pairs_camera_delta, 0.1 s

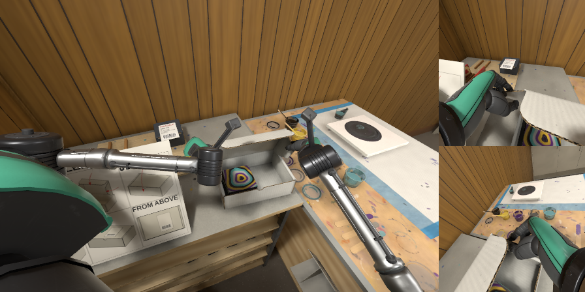R 226 -2 618, -38 0 92, 91 -20 37, 0, tips 8 43 122, 18 56 127, 6 45 63, -10 43 56, -22 42 50. L -31 23 601, 31 24 92, 77 50 -39, 7, tips 15 -32 124, 15 -65 126, 6 -43 78, -10 -40 65, -21 -39 59. Base. Head 29 40. Camera 602, -2 -74 -67

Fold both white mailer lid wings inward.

R: position x=-1 y=+0 z=+1 rotation rx=+0.0 ry=-0.2 rz=-0.2 grip=+1 thumb thumb_x=+2 thumb_y=+15 thumb_z=-6 index index_x=+1 index_y=-22 index_z=-9 middle middle_x=+0 middle_y=+0 middle_z=+0 ring ring_x=+0 ring_y=+0 ring_z=+0 little little_x=+0 little_y=+0 little_z=+0 | L: position x=+0 y=+2 z=+3 rotation rx=-0.3 ry=+0.2 rz=-0.1 grip=-3 thumb thumb_x=+0 thumb_y=+0 thumb_z=+0 index index_x=+1 index_y=+8 index_z=-2 middle middle_x=+0 middle_y=-2 middle_z=+2 ring ring_x=+0 ring_y=+0 ring_z=+1 little little_x=+0 little_y=+1 little_z=+0 | base forward=+0 left=+0 turn_left=+0.0
